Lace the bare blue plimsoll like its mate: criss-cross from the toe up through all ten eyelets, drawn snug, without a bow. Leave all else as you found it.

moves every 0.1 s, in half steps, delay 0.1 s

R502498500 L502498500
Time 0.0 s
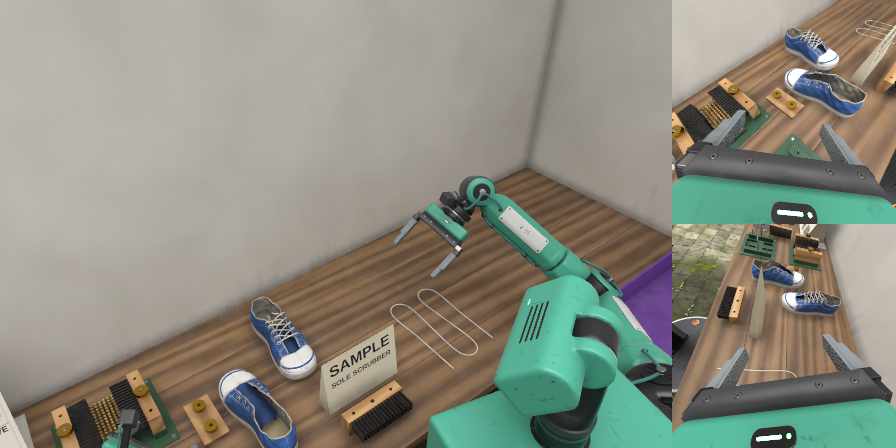C536 R545707498432563462433469568110e651726486 L420725395512560579593521471110e454742285

R502494500 L502494500
R504486497e498488500 L502484500e498486500
R504474497e500476500 L504472497e500472500
R504460499e500464500 L504460497e500462500
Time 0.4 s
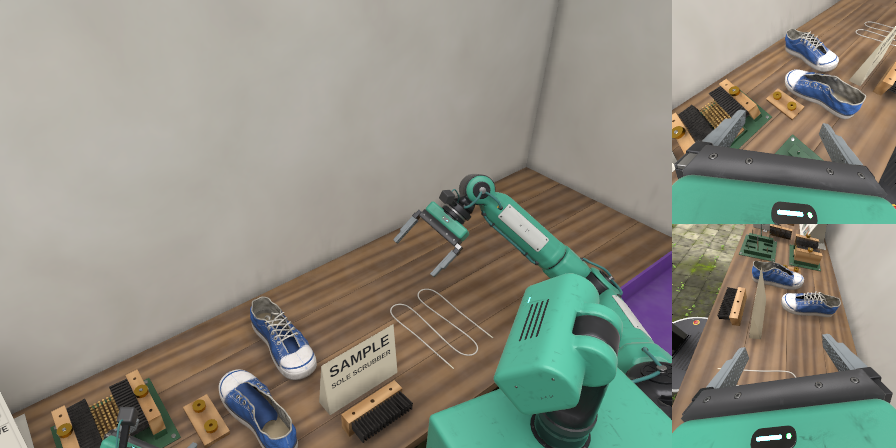C536 R545705498432563462433469568110e651725486 L420723395512560579593520471110e454741285

R504452499e496456501 L504452497e496458503
R502446500e496452503 L502446500e495452503
R502450500e496454501 L502450500e495454503
R502456498e498458500 L502454500e498456500
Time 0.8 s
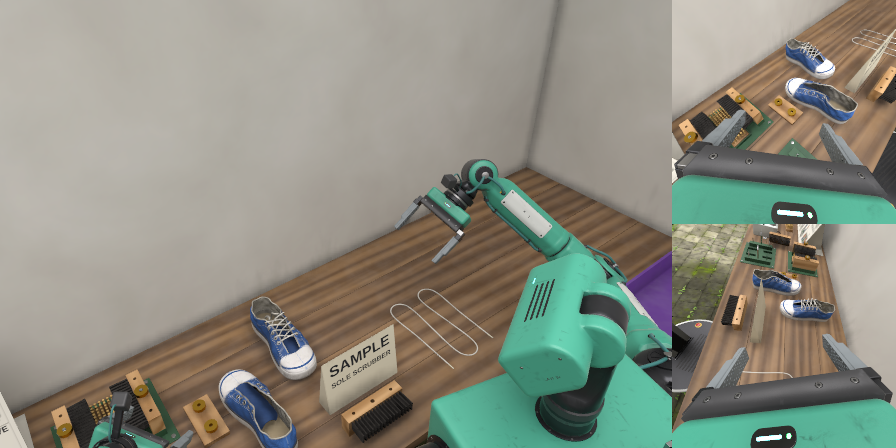C536 R545695498432563462433469568110e651716486 L420713395512560579593520471110e453732285

R504460497e500460500 L504458499e498458500
R504462499e500462500 L504460499e500460500
R504460499e498462500 L504460499e500460500
R502458500e498460500 L502458500e498458500
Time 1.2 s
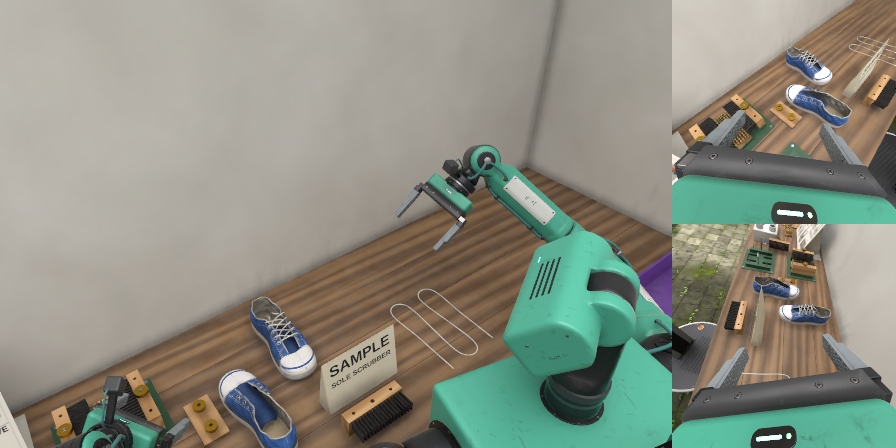C536 R545686498432563462433469568110e651707486 L420704395512560579593520471110e453723285

R502458500e498460500 L502458498e498458500
R502460500e498462500 L502458498e498458500
R504460497e498464500 L504460499e498460500
R504462497e498464500 L504462499e498462502
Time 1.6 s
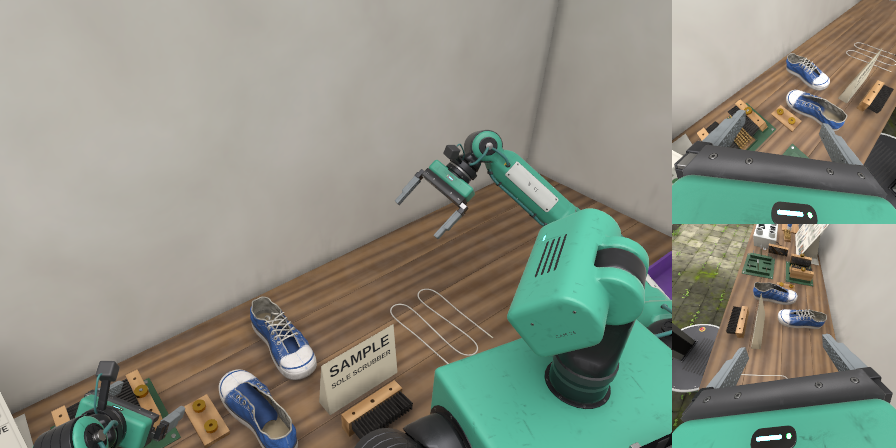C536 R545677498432563462433469568110e651698486 L420695395512560579593520471110e453714285

R504462499e498464500 L504460499e498462502
R504462499e498462500 L502460500e498460500
R502462500e500464500 L502462500e500460500
R502472498e502468498 L504470497e504464499
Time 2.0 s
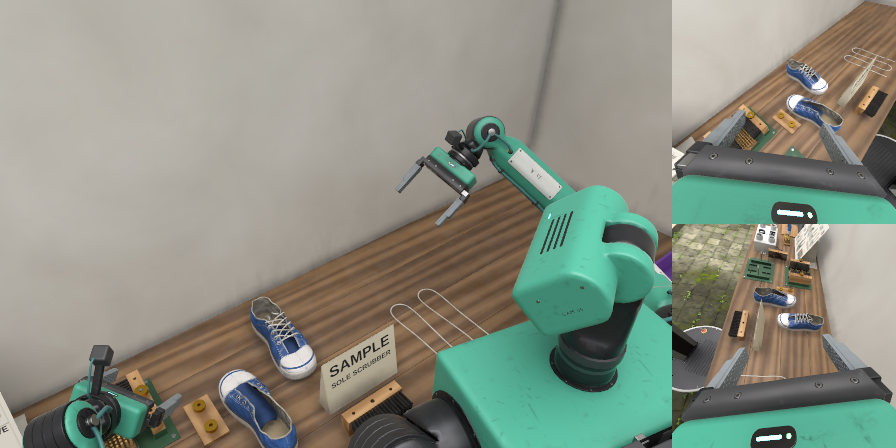C536 R545669498432563462433469568110e651690486 L420687395512560579593520471110e453706285

R504484497e502482498 L504482497e504478499
R504494499
hold
hold
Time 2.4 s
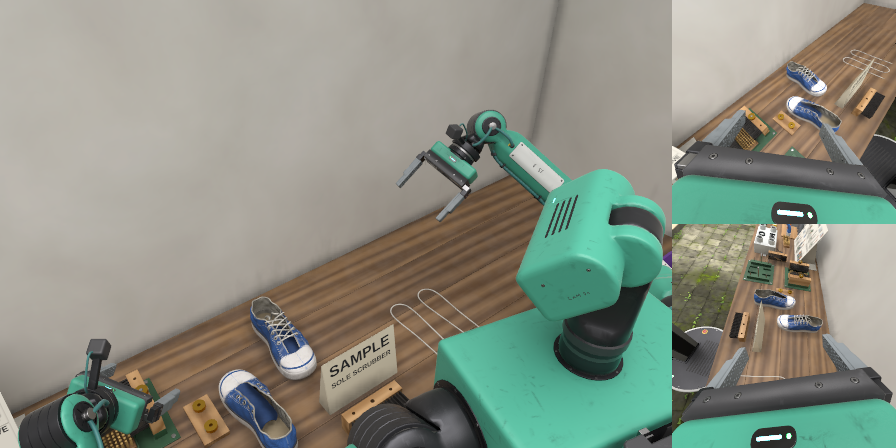C536 R545667498432563462433469568110e651685486 L420685395512560579593520471110e454701285

hold
hold
B502497503
B507487513
B514474525
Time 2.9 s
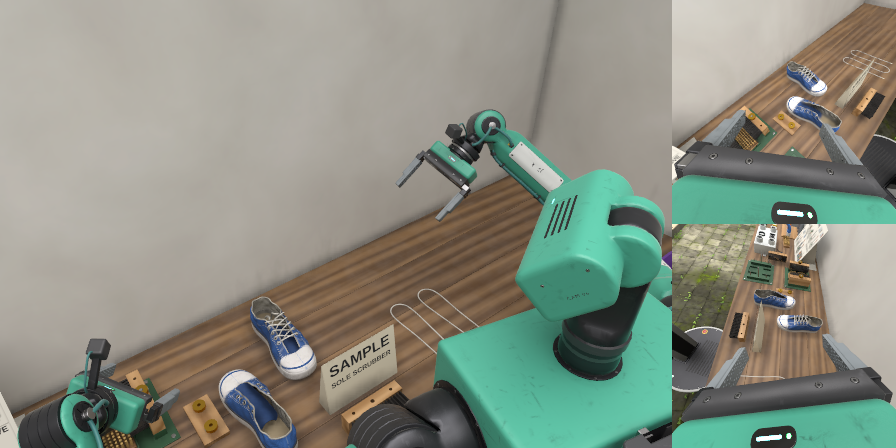C536 R545666498432563462433469567110e651685487 L420684395512560579593520471110e454701285

B520462537
B525454544
B528451548
B527453547
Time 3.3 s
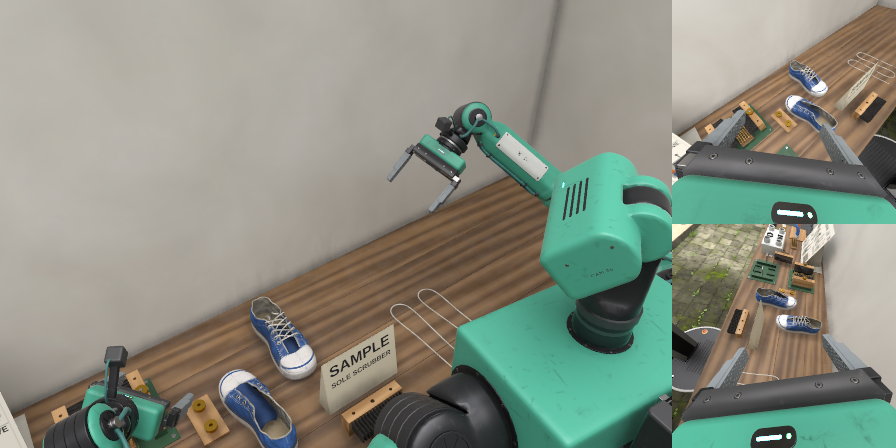C536 R541666507436563455426469560110e648685506 L428684391503560580596520481110e473701285

B524458543
B519466534
L501498496 B512478522
B505490510
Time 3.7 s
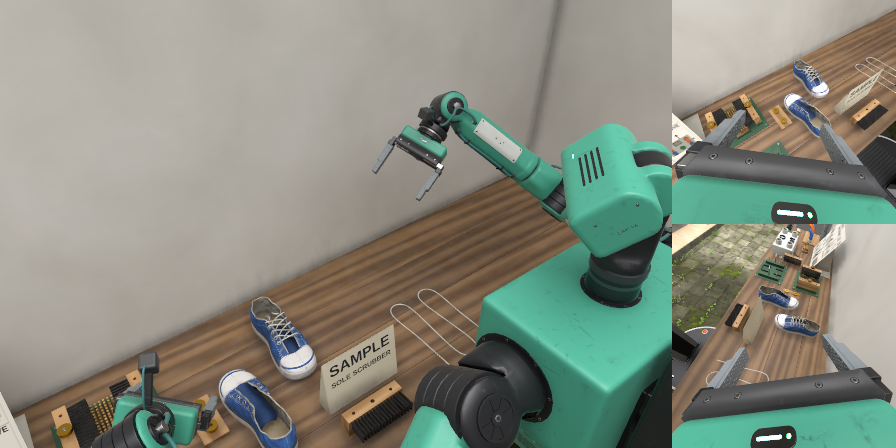C536 R534667517443562447419469550110e640685529 L437684388493560580598521493110e495701288

hold
hold
hold
hold
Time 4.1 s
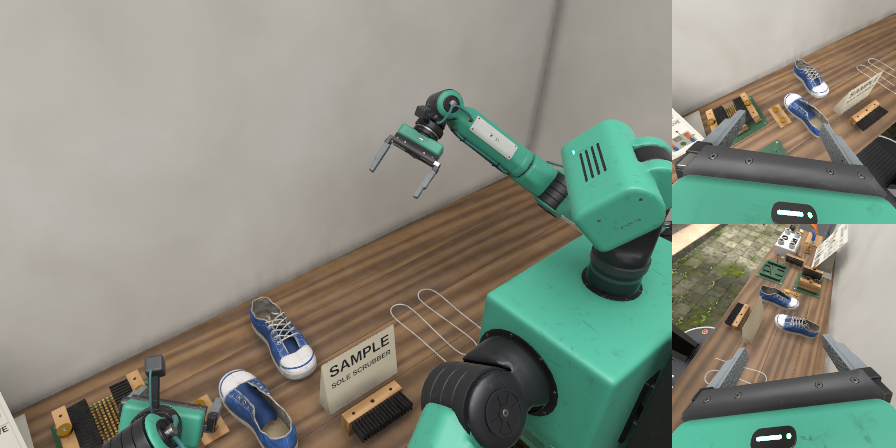C536 R533666517444563446418469549110e639685532 L437684386492560580598520495110e498701288

hold
hold
hold
hold
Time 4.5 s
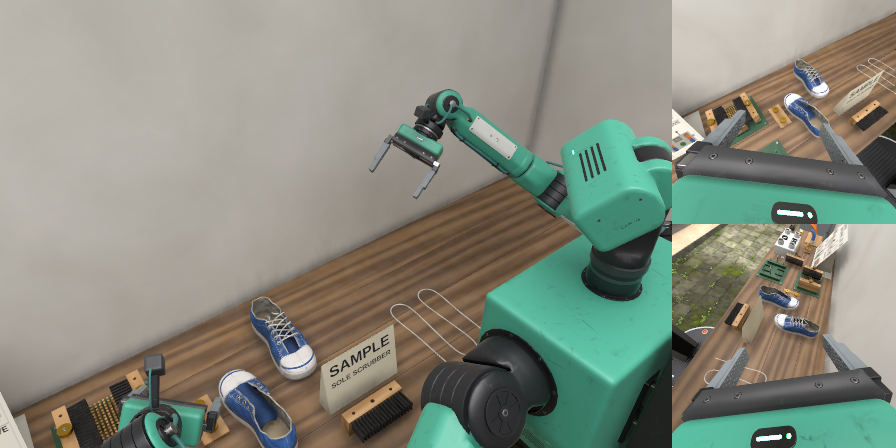C536 R533666518444563446418469549110e639685532 L438684387492560580598520495110e498701288

hold
R498512482501504496497 L508510517493492495500
R490528461500510490490 L513522532484484491500
R483546440501516485500 L517530541479480488500
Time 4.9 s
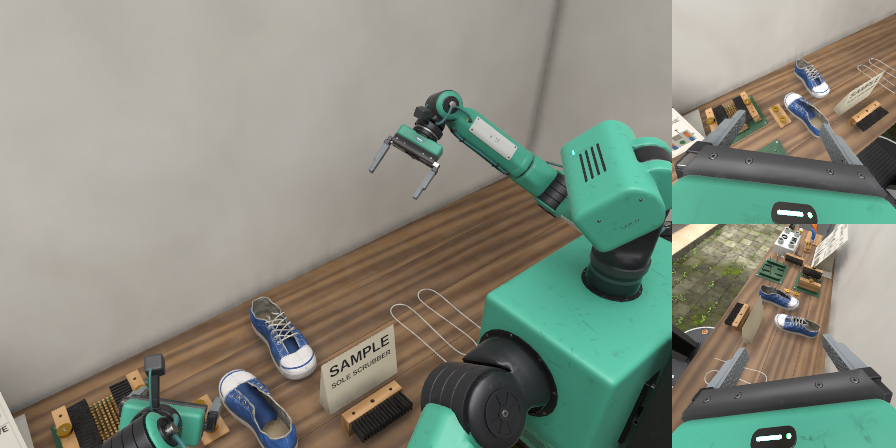C536 R533667516444564447419470550107e639685532 L438685388491562578598519497110e498700288

R480556424500518482494 L518532545477478486500
R477560417500520482500 L518532545477478486500
R477562417502520481494 L520532545477478486497
R479560417502520481500 L520532545477478486500
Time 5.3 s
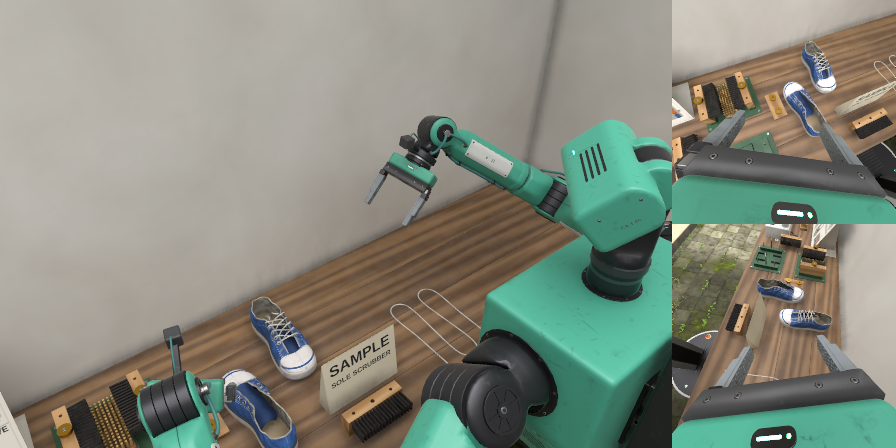C536 R528679501446571454423480560094e636689531 L441693398486575565599510510110e490690289

R479560419500520482494 L520532545475476487500
R477562419500518482500 L520532545475476487500
R477564421501516484495 L520532545477478486500
R479564421501514485500 L522536545479478486500
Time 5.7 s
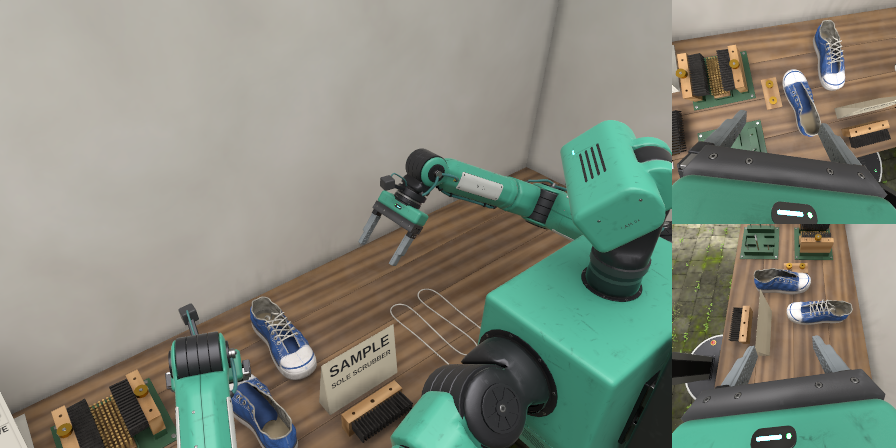C536 R522693482451579463430490571082e628691529 L445701408485587546596503526107e477675295

R479566421501514485495 L522538545477478486497
R480566422501514487500 L522540547477478486500
R483562426500512490500 L522544548477478486500
R485550440500508492500 L525552550479478486500e451402610
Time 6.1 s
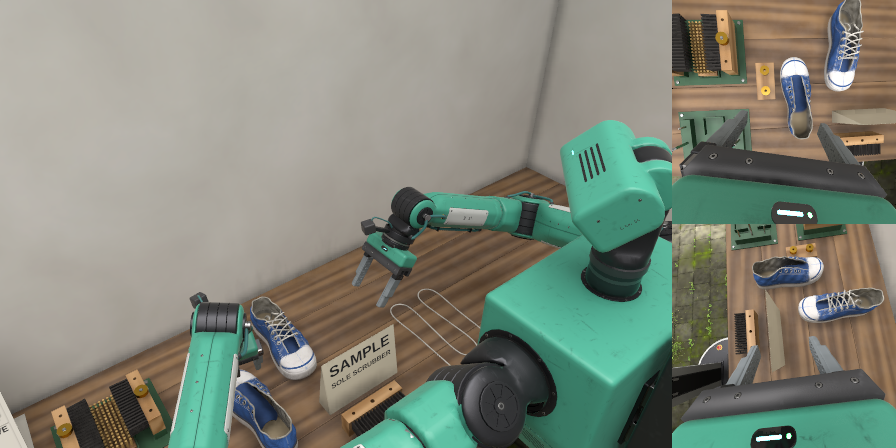C536 R517708465456584469438497578072e617696523 L449710418488595528591499542104e464656310

R491536457501506494500 L525558552479478486500e459400627
R497518478 L525566552479478488500e469404645
R503504493500502500497 L525572552480480490500e479420655
R504496501500500500497 L519558543484484491500e488452629
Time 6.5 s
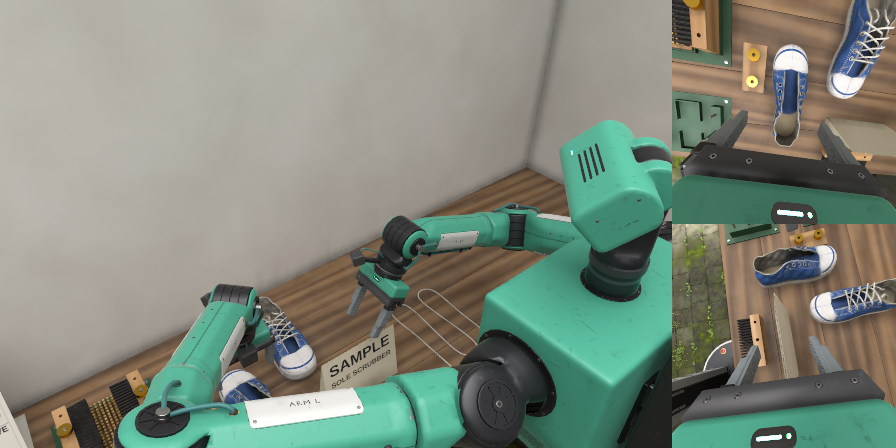C536 R514717455459587471442500581072e610700518 L454724429495599509582499557104e455634338

L514542530489490494500e495476593
L509522512495494497500e498490551
hold
hold
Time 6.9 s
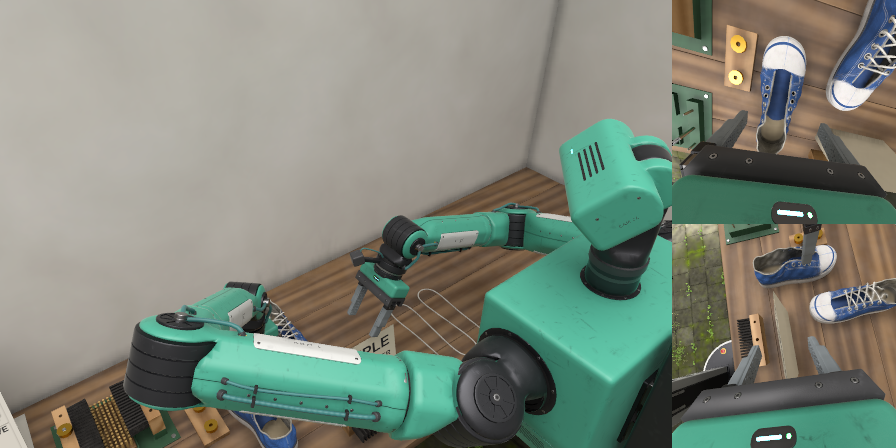C536 R514717455459587471442500581069e610700518 L456734436500600499576501564104e454627358

L504496499
hold
hold
hold
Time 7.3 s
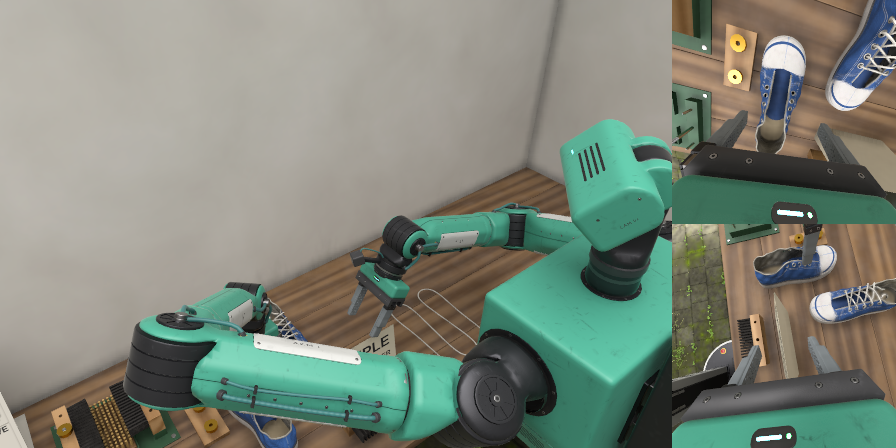C536 R514717455459587471442500581069e610700518 L457734436500600500576500565104e454627358

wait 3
R504498499 L506496499
hold
R504498499 L504496499
R504498499
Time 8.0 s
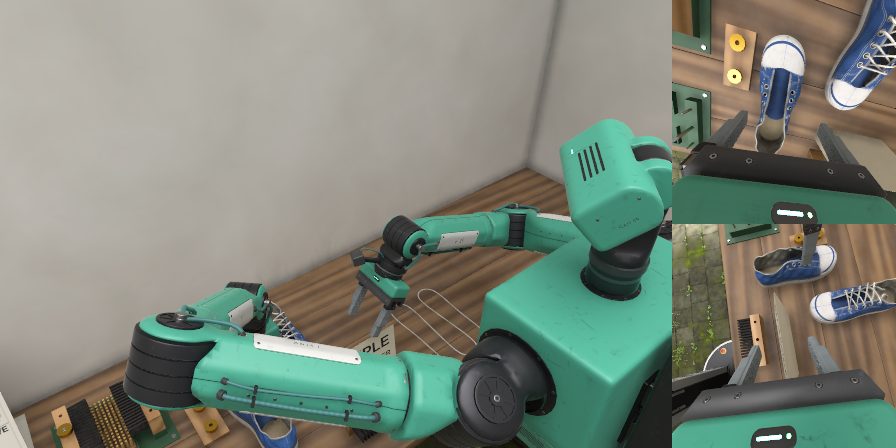C536 R514717455459587471442500581069e610700519 L457734436500600500576500564104e454627358

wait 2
L502496498
L497494495
L494494491500498502500
L489492488500494502500
L484488483500494502500e504492491
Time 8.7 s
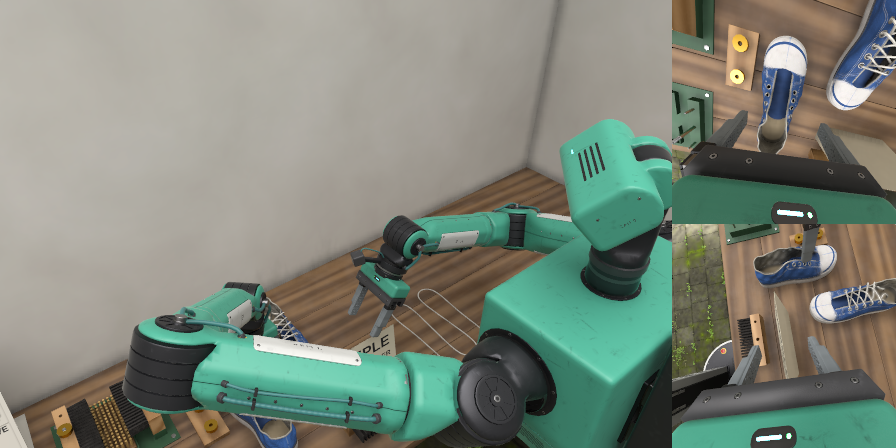C536 R514717455459587471442500581069e610700519 L456733435499600500576501565104e454627357

L479486478499492504500
L478484474499492504500
L475484470499490504500e505492476
L473482467501488504500e509486474
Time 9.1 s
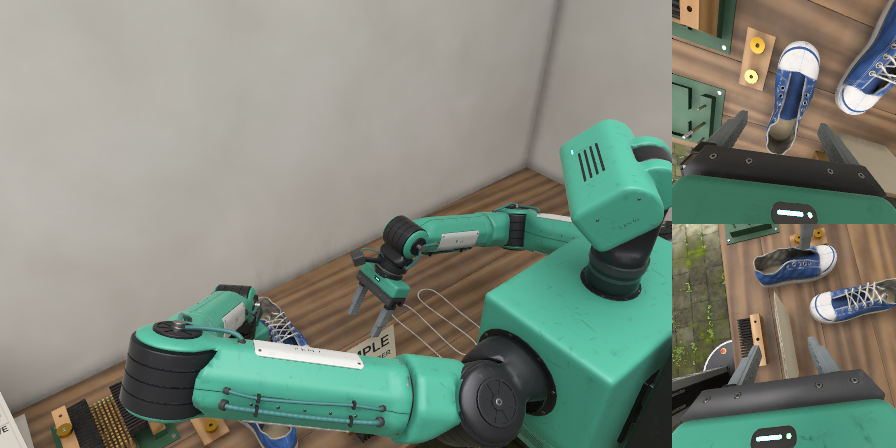C536 R514717455459587471442500581069e610700519 L451731430497600500572502569104e455625352

L470480463501486504500e510490467
L471480457499486504500e509494463
L470482455499486504500e509496463
L470482453501484504500e512496459
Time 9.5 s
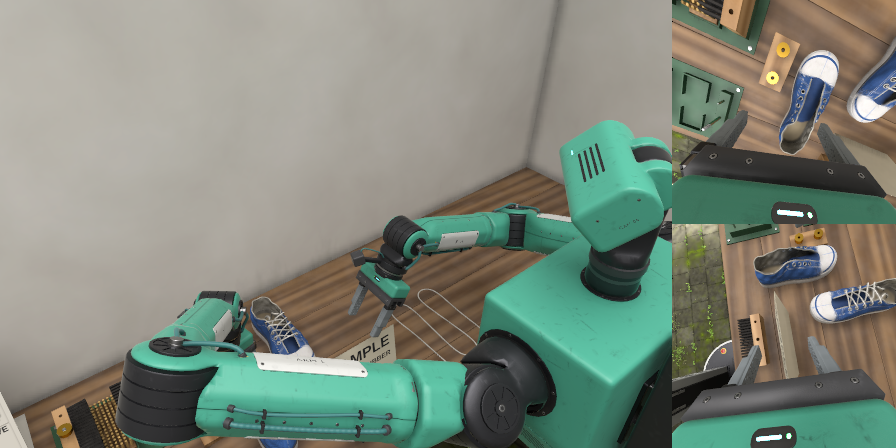C536 R514717455459587471442500581069e610700519 L444727422495600499565504576104e457623344

L473484450501482504500e513500454
L477486448500482502500e513502454
L479488447502484502500e513504456
L479492449502484502500e513510454
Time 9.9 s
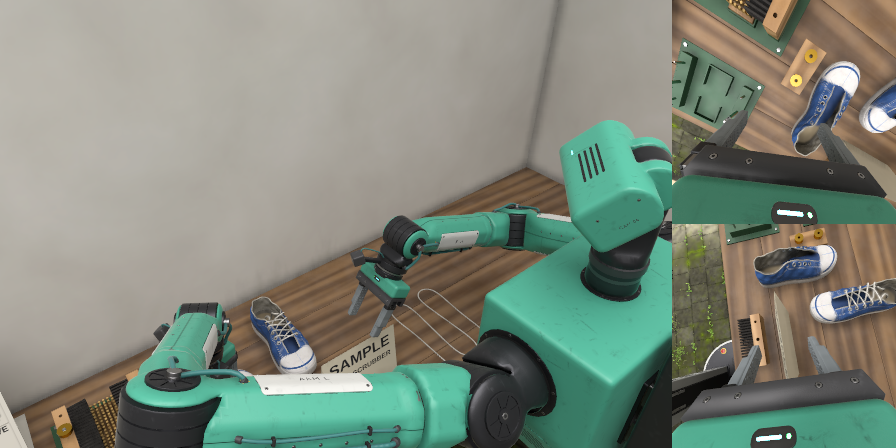C536 R514717455459587471442500581069e610700519 L438725412493600500555504584104e460623332

Re499508496 L484494450502484500500e513516456
L490498451502484498500e514518458
L495502454502486498500e512522461
L497504458504490497500e512526461
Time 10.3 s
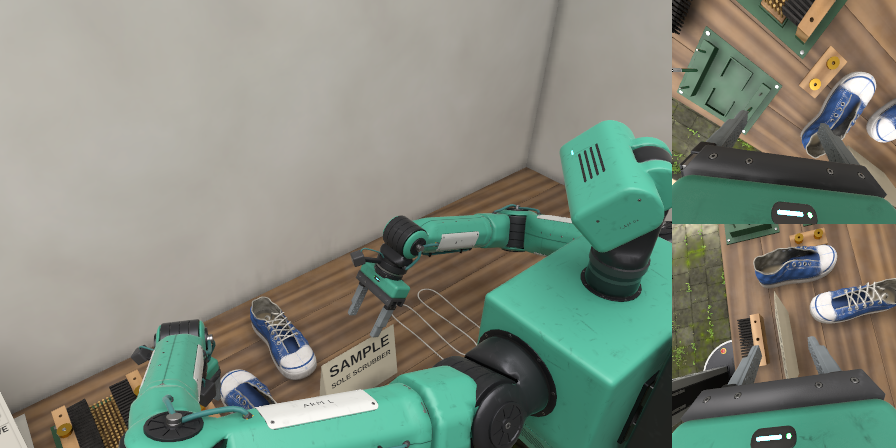C536 R514717455459587471442500581069e610701518 L434724401494600501544502590104e464627321

L500506463504492497500e512530461
L504510469501492496500e509534465
L507514474501494496500e506542470
L510518481503496495500e506548470
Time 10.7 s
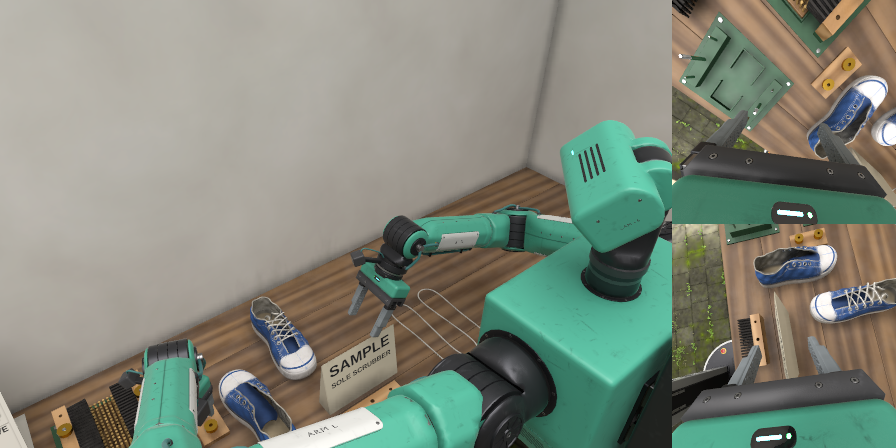C536 R514717455459587471442500581069e610701518 L433726393496600503538499593104e467633312

L514520489505498493500e503552477
L517520494505502493500e501556484
L521520502503502493500e499558486
L523522512503504493500e495558495
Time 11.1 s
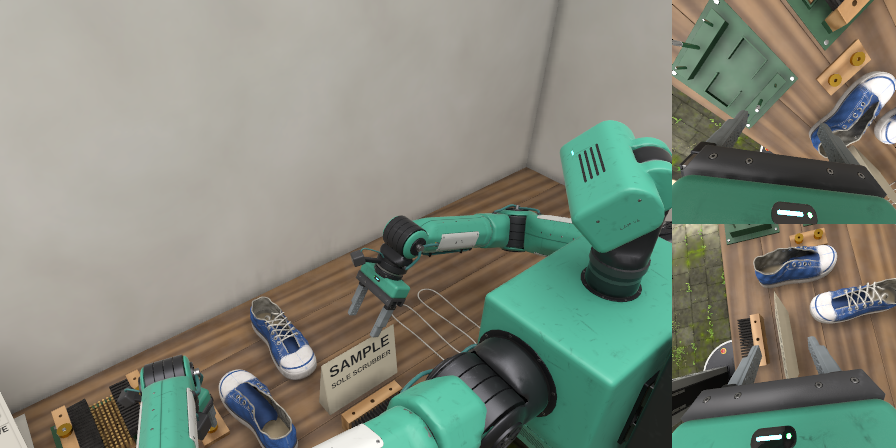C536 R514717455459587471442500581069e610701518 L435731391501600506536494593104e468642306

L524522519505506493500e492558502
L525520523505506493500e491556504
L525516530503508495500
L525514534503510495500
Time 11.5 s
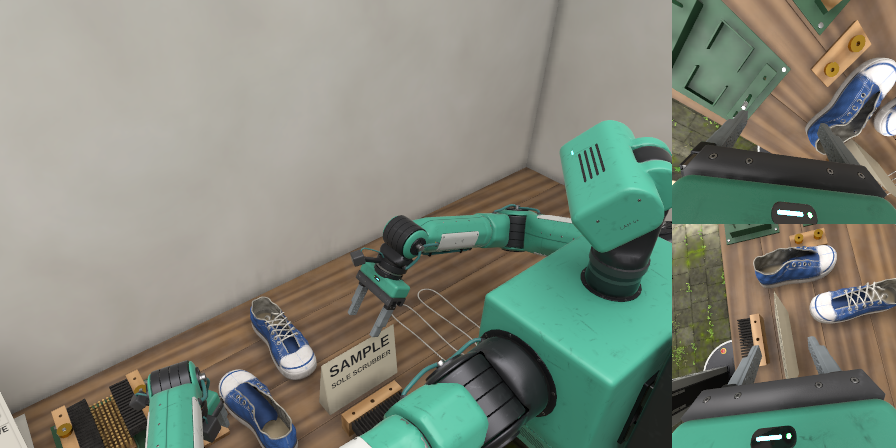C536 R514717455459587471442500581069e610701518 L440736395507599509539489591104e467653306

L526512537503512495500
Re498500498 L527510539501512496500e485540526
L525506540502514498500e480528531
L526500548502516500500
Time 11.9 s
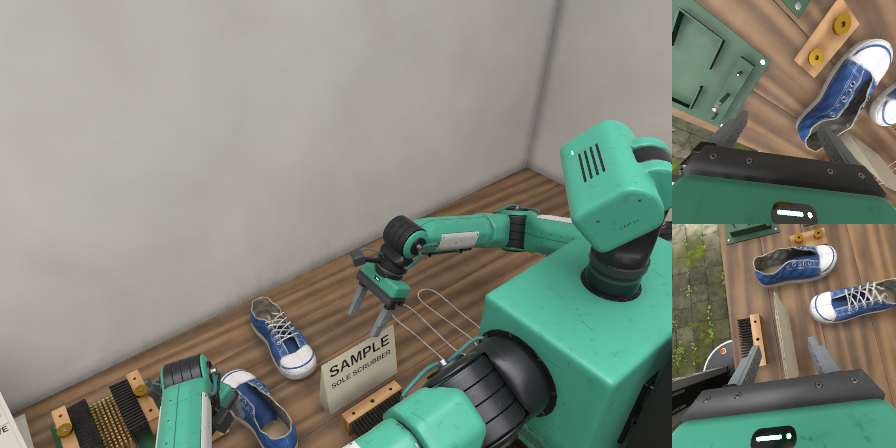C536 R514717455459587471442500581069e610701518 L445739402511599510546486588104e464662310

L526498548500516500500
L523498544500516500500e480520539
L519494541500514502500e481508537
L516488539501514504500e482508541
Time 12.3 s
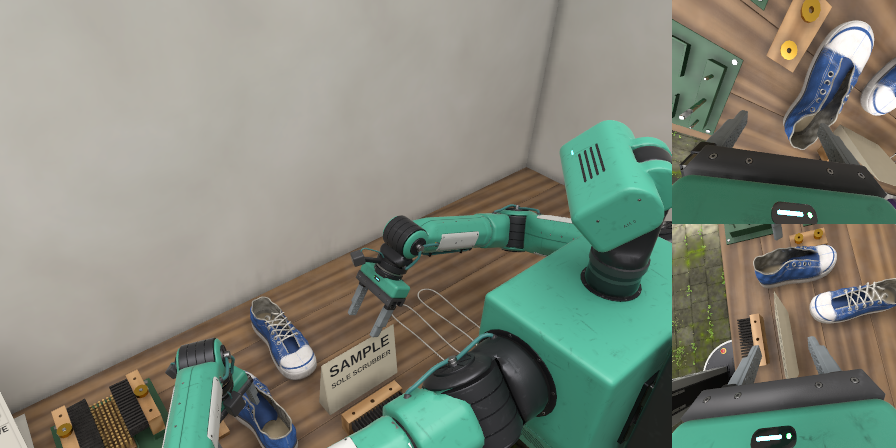C536 R514717455459587471442500581069e610701518 L450740412513599509556486581104e460667317

L518488535499514504500e482502541
L515488534497514505500e482500541
L513486532497514505500e483498538
L510486529499514504500e487496533
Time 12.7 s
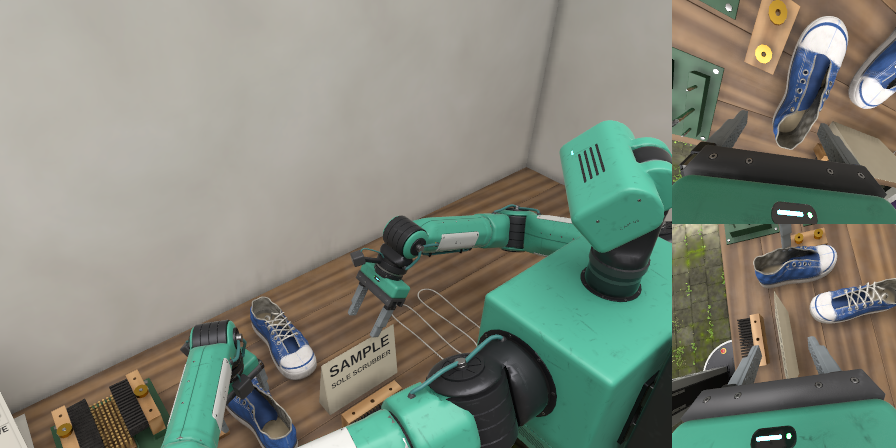C536 R514717455459587471442500581069e610701518 L453737420511599506565488575104e457667325

L509484525499512506500e488496533
L509484523497510507500e488490531
L506484521497510507500e488490533
L504484520497508505500e490488529
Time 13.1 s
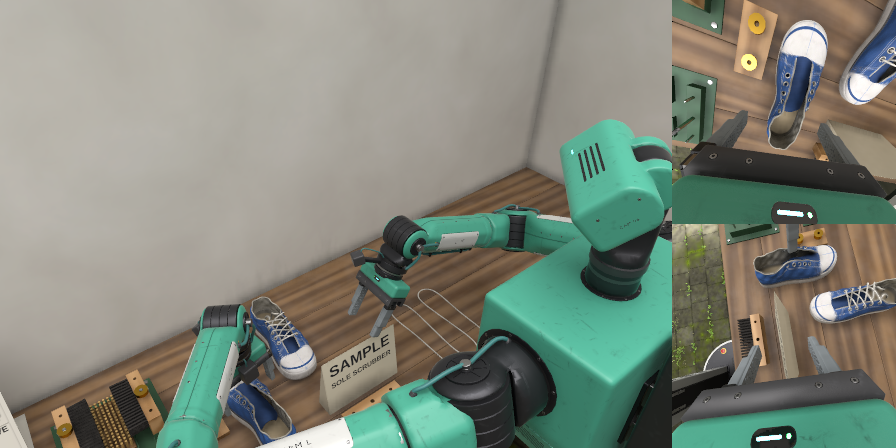C536 R514717455459587471442500581069e610701518 L455735426507600504573492568104e454666332

L505486515497508505500e491488526
L504486511497508505500e493490524
L504488509499506504500e494490522
L502488510499504504500
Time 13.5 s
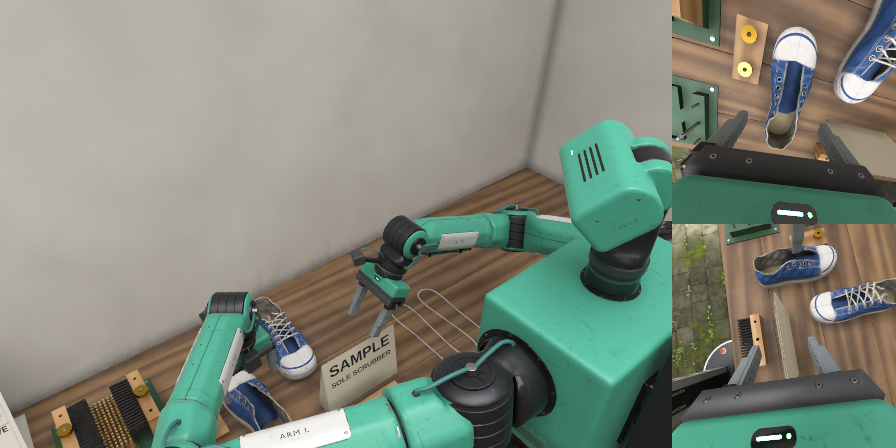C536 R514717455459587471442500581069e610701518 L455732430503600501577497564104e452663337

L502490508499504504500
L503494504
L502494502498502502500
hold
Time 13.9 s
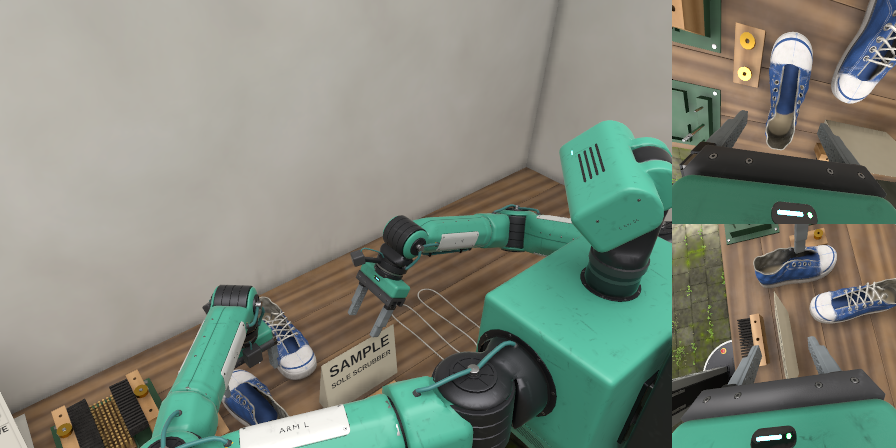C536 R514717455459587471442500581069e610701518 L455730432501600500579499562104e452662339

hold
hold
R499514494500500500496
R493532487
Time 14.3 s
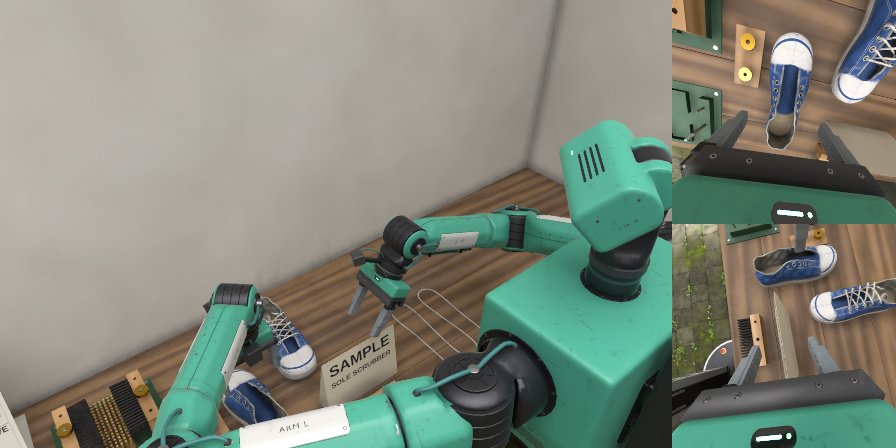C536 R514717455459587471442500581069e610701518 L455730432500600500579500561104e452662339

R488552480
R485564479500500500496
R488560484
R494550491500500500496
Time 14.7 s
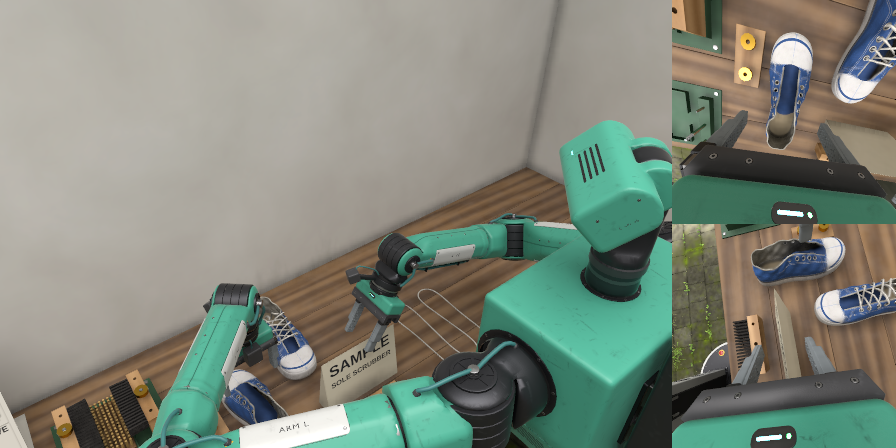C536 R511728451460587471442500581061e609706515 L455730432500600500579500561104e452662339

R499542496
R500534498500500502496
R500518500
R502504500500500500496
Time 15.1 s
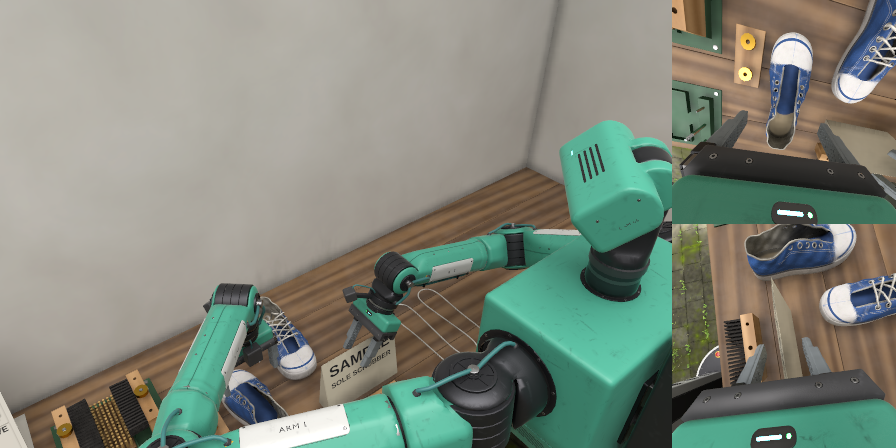C536 R510737450459587471442500581053e610710512 L455730432500600500579500561104e452662339

hold
R504498499500500500496
hold
R504498499500500500496
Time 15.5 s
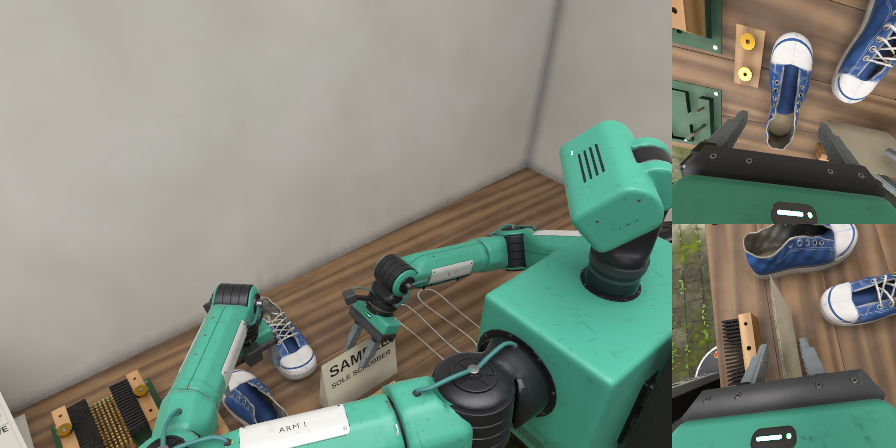C536 R510738450460587471442500581045e610711512 L455730432500600500579500561104e452662339

hold
R502498500500500500496
hold
R502498500500500502496
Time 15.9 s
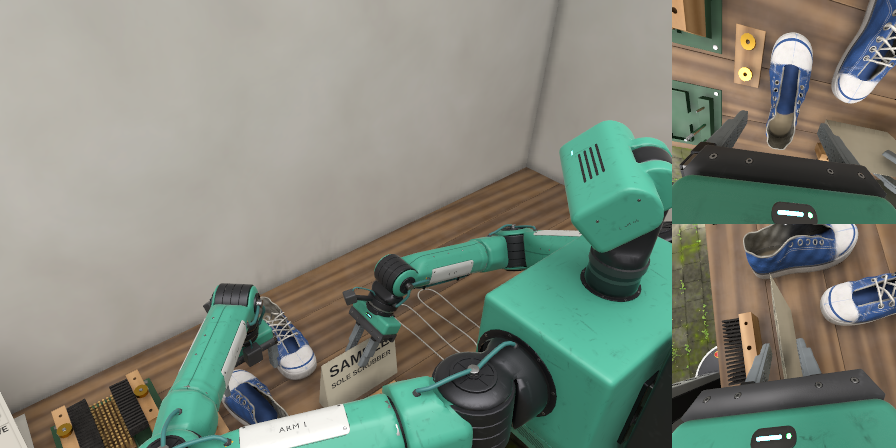C536 R510738450460587471442500581037e610711512 L455730432500600500579500561104e452662339

hold
R502498500500500500496
hold
R502498500500500500496
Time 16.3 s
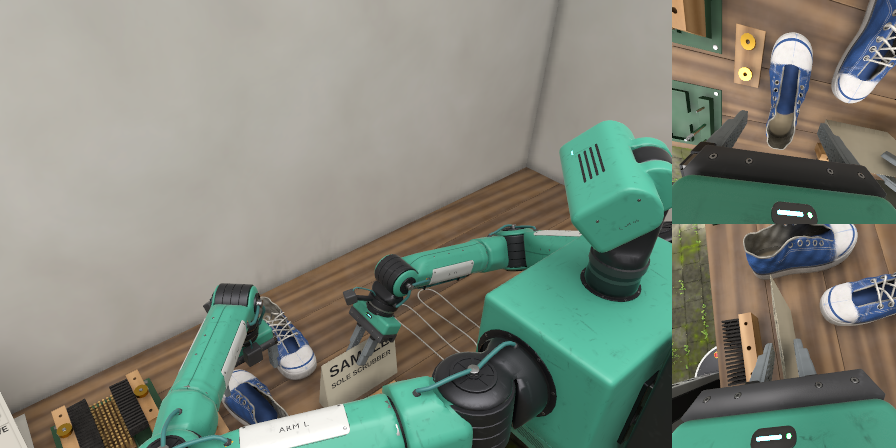C536 R510738450459587471442500581029e610711512 L455730432500600500579500561104e452662339

R504498499
R504498499500500500496
hold
R502498500500500500496
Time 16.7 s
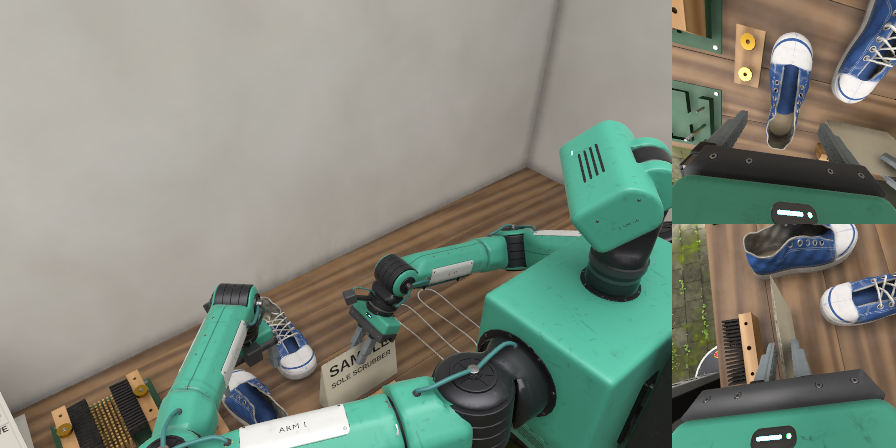C536 R510738450460587471442500581021e610711512 L455730432500600500579500561104e452662339

hold
R502498500500500500496
hold
R504498499500500502497
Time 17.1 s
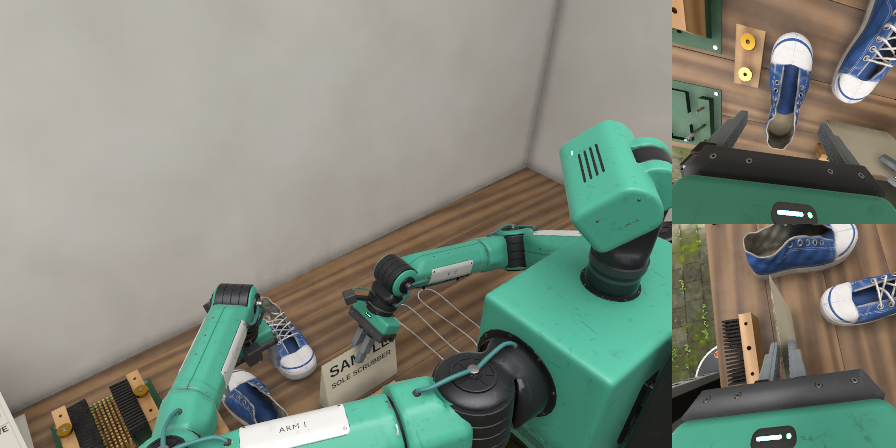C536 R510738450460587471442500581013e610711512 L455730432500600500579500561104e452662339

hold
R502496500500500500497
R502482500
R502468500500500500497
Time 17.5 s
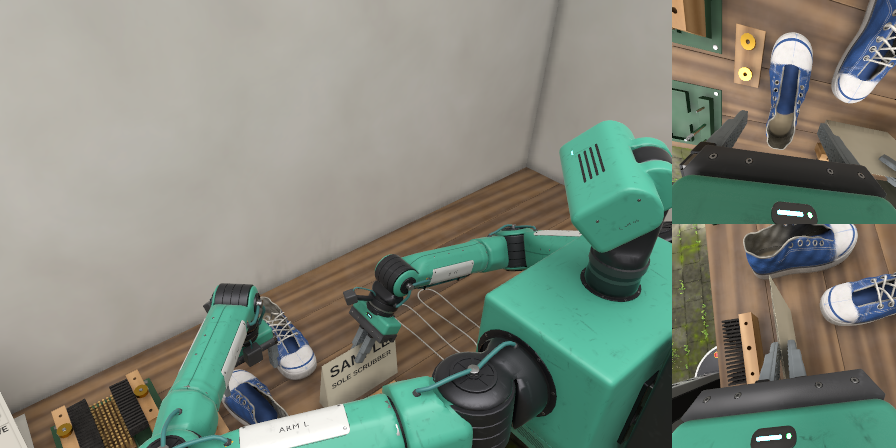C536 R510738450459587471442500581012e610711512 L455730432500600500579500561104e452662339

R502464500
R502466500
R504478499
R504492499
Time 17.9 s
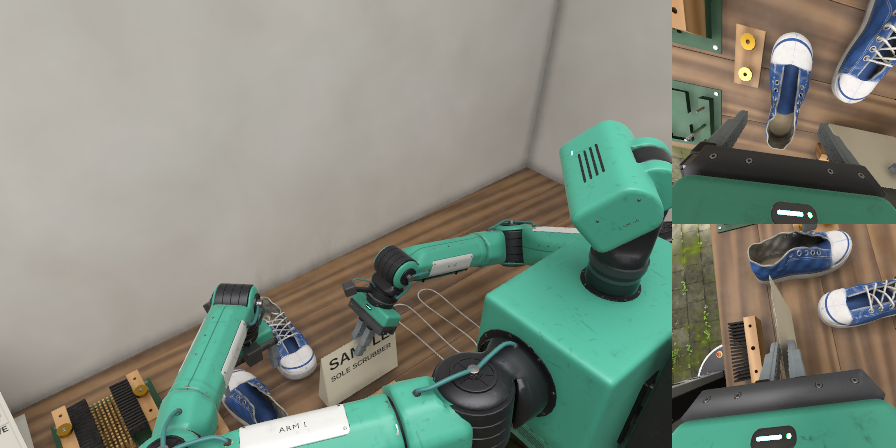C536 R510732450459587471442500581012e608708513 L455730432500600500579500561104e452662339

hold
hold
R519488514500504500500 L502518502500496500500
R537478531500508500500 L503540505502494500500e497504515
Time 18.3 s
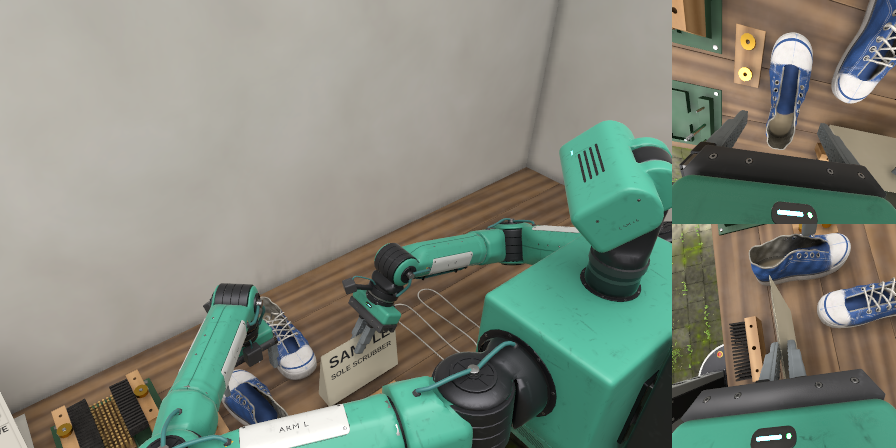C536 R510731450459587471442500581012e608707513 L455730432500600500579500561104e452662339

R556470552500514500500 L506560507502492500500
R568466563500518500500 L503570505500492502497
R576474570500520500500 L502574502
R577484574500522500500 L502568502
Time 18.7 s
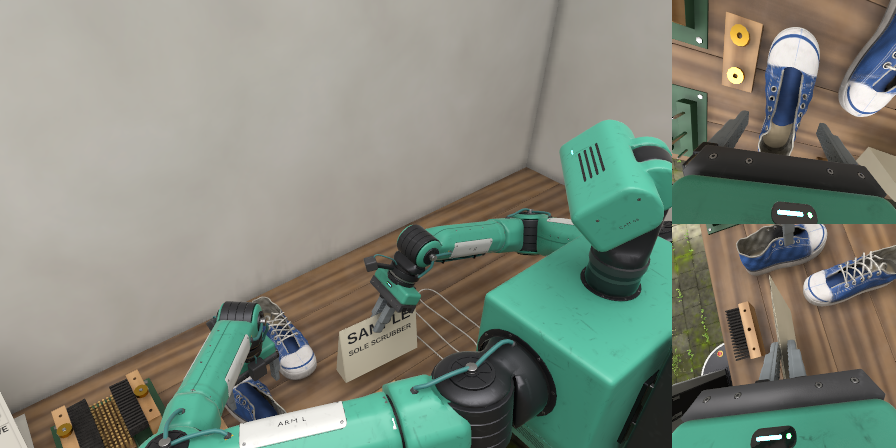C536 R523724462456587476452500588012e620705520 L455745433500600500575500566101e451664342

R579492574500522500500 L502564500
R581496573500522500500 L500562500
R579498574500522500500 L502554500
R581500575500522500500 L502542500500498500460
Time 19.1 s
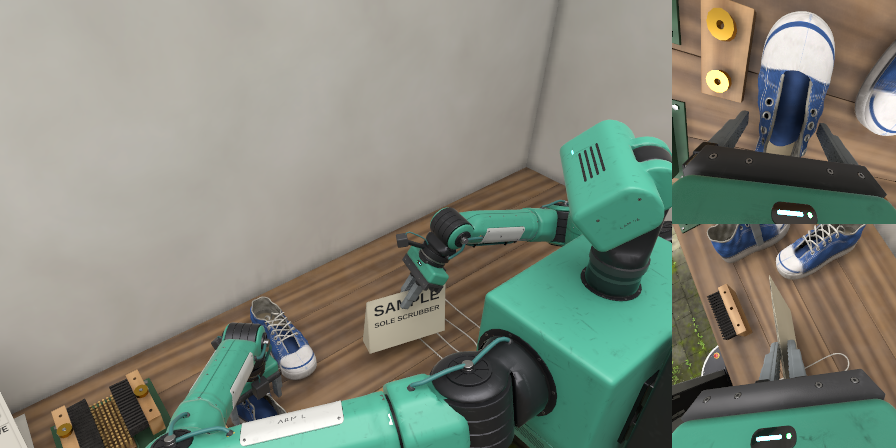C536 R540723478453587483467500594012e642703526 L455759433500600500576500566101e451670345

R581498575500520500500 L502522500502498500460
R581498575500522500500 L502506500500500502460
R581500575500522500500 L502498498500500502460
R579500574500520500500 L502494498500500500490
